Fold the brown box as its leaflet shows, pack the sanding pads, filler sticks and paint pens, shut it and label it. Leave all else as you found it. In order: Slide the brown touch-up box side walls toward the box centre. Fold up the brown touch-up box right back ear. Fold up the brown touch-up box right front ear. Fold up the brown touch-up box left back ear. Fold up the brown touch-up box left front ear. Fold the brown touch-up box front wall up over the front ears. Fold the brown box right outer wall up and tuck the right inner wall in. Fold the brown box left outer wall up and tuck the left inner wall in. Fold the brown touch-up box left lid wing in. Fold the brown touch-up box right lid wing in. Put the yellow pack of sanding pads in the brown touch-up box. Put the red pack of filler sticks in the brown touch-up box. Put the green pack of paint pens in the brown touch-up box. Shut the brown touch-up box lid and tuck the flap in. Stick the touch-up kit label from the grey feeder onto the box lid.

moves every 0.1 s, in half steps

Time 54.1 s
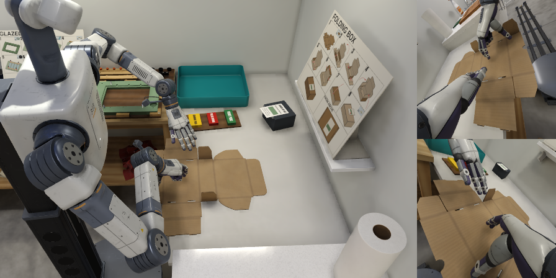C544 R467757461494600507583501555096t515488623i524606624m507605626r490540566l478539560e461714360 L466754516499600502448498585028t556396574i526359600m505347602r482355597l461380588e392666568

R568504505507480500500 L430518528488486493500
R552504504506486502500m500501500e531474485 L453514523494490495500
R535502503504490501500e522480491 L468510516495494496500
R526502502503492500500e516484495 L472508511497496498500
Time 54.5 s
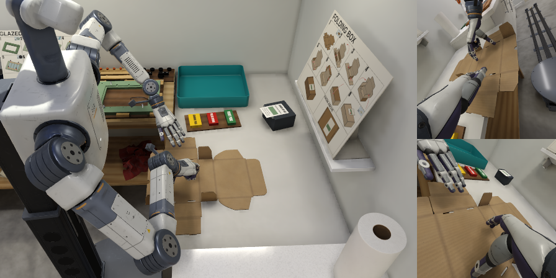C544 R478758462493599511577499564096t515488623i524606624m507606626r490540566l478539560e468708357 L455756520503600496441505581028t556396574i526359600m505347602r482355597l461380588e391652570

R524502501503494500500 L472508511497496498500
R526502502503494500500 L473506510494496498500
R525502503503492500500 L477506511496494499500
R516502502 L487504508498496499500
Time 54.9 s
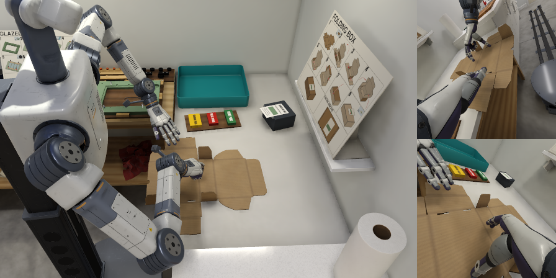C544 R484758462493599512573497568096t515488623i524606624m507606626r490540566l478539560e470705356 L450758523505600493438508578028t556396574i526359600m505347602r482355597l461380588e392647571

hold
L498500499
hold
hold
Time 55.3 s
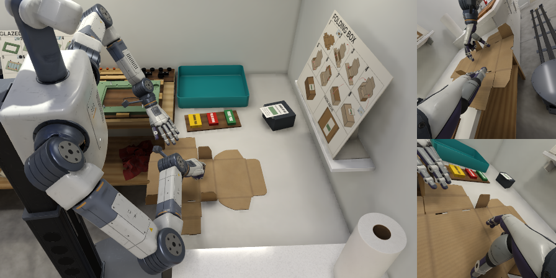C544 R484758462493599512573497569096t515488623i524606624m507606626r490540566l478539560e471705356 L449758523505600493438509578028t556396574i526359600m505347602r482355597l461380588e393646571

hold
hold
R497500500 L500498497
hold
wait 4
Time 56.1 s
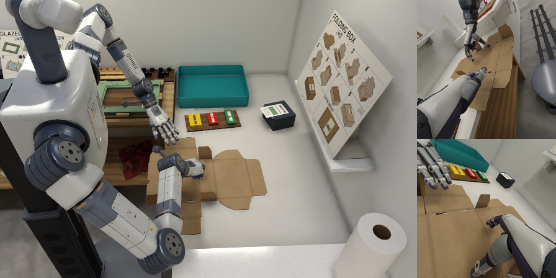C544 R484758462493599512573497569096t515488623i524606624m507606626r490540566l478539560e471705356 L449758523505600493438509578028t556396574i526359600m505347602r482355597l461380588e393646571

hold
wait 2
R500514500 L477490501512500507500
R497530500 L454480501526498512500
R497538500 L441480499526494512500
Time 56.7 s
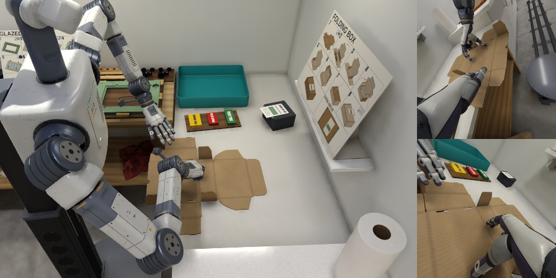C544 R484762463493599512573497569096t515488623i524606624m507606626r490540566l478539560e470706356 L443755523500600505437496578028t556396574i526359600m505347602r482355597l461380588e397639571

R498534499 L441490496518490506500e497464498
R497524498 L451500496509488502500e477490498
R497522498 L466508495498488499500e467508498
Rt501500500 L478514496494490498500e464514498
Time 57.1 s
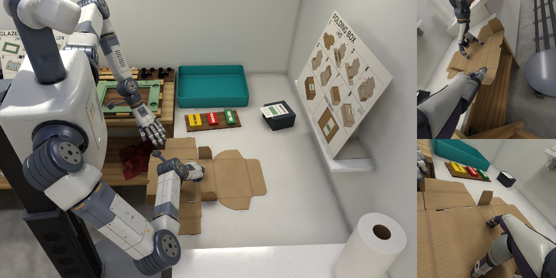C544 R484763463494599513573495569096t514487623i524606624m506606625r490540566l478539560e468707356 L434755522499600509431492572028t556396574i526359600m505347602r482355597l461380588e393636571

L478514496494492498500
Rt502501501 L476514495495492496500
Rm500502501 L476514495495492496500
Rt502502501 L466520492492486494500
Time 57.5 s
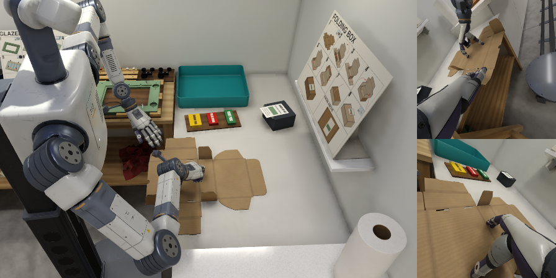C544 R484763463494599513573495569096t514487623i524606624m506606625r490540566l478539560e468707356 L429758521502600505426498568028t556396574i526359600m505347602r482355597l461380588e389639571

L448528486486478489500
L435534480482474487500
Rt502503501m500502501 L432534477482474487500
L450526483487480490500
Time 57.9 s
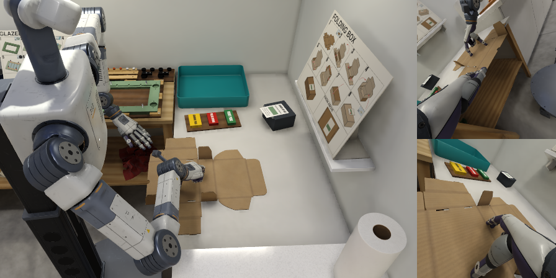C544 R484763463494599513572495569096t514487623i524606624m506606625r490540566l478539560e468707356 L416765516511599494416512553028t556396574i526359600m505347602r482355597l461380588e389646571

Rm500502501 L476512492494490495500
hold
Rt503503501
hold
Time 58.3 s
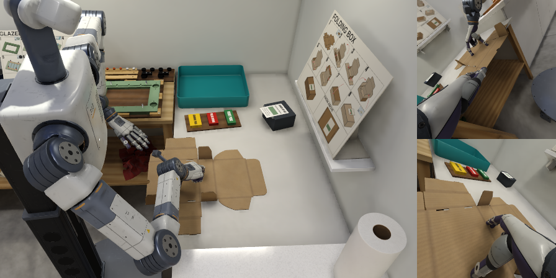C544 R484763463494599513572495569096t514487623i524606624m506606625r490540566l478539560e468707356 L414766515512599493415514550028t556396574i526359600m505347602r482355597l461380588e389649571

hold
Rt503504502m500503501 L503502502
L505502504
L506502505
hold
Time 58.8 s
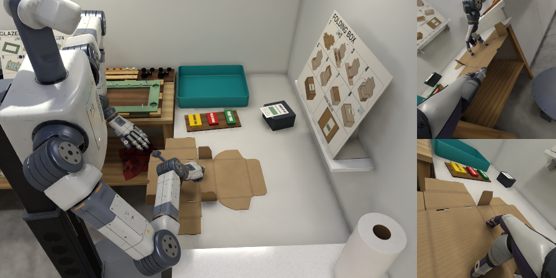C544 R484763463494599513572495569096t515488623i524606624m506606626r490540566l478539560e468707356 L414766516512599493415514550028t556396574i526359600m505347602r482355597l461380588e389649571

hold
Rt503504501m500503500
L499508502499498502500
L488542493499488502500
Rt504504502 L480576487500478503500
